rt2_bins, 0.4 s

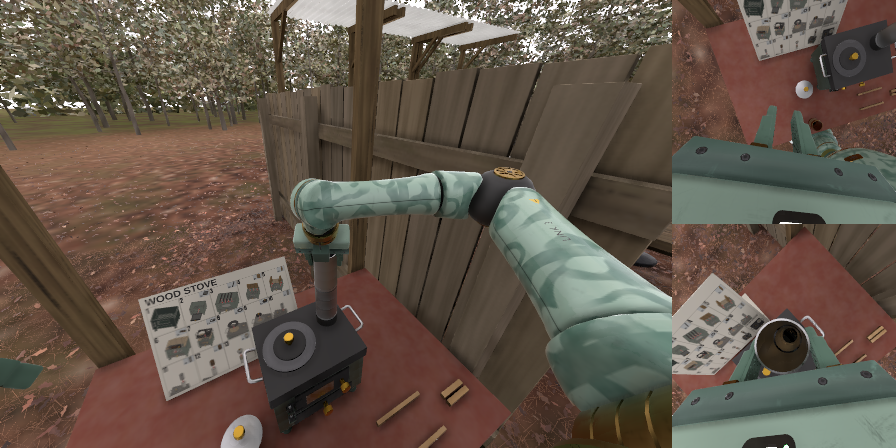R 518 -229 415, 36 -22 -90, -51 -86 0, 58. L 402 197 502, 30 -16 -94, -48 -88 0, 22. Base. Head -29 29. Camera 124 -44 753, 77 -42 -48, -48 -88 0

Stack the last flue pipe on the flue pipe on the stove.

0 128 128 122 128 128 128 145 128 128 128 128 128 128 205 128 128 128 128 128
